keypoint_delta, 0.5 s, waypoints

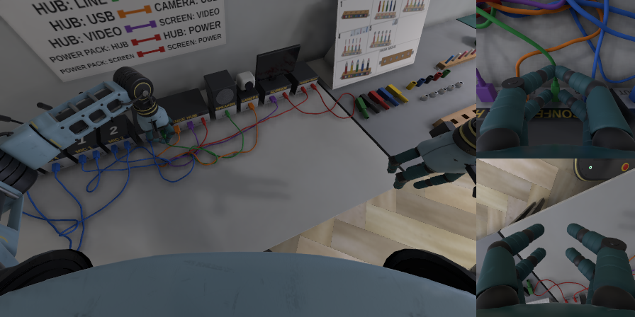R 371 381 173, 0 100 1, -100 0 0, 27, tips 18 -21 131, 19 22 131, -19 22 131, -19 -22 131. L -260 529 395, -2 100 4, -92 0 -39, 0, tips 18 5 130, 19 -5 131, -19 -11 130, -19 11 130. Base. Head 0 60. Camera 571, 0 87 50, 100 0 0

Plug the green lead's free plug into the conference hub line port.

R499500503500501499500501499t500499500i500500500r500499500 L498492505478500485526500506t500516501i500485501m500490502r500510502 B500500500 E500499
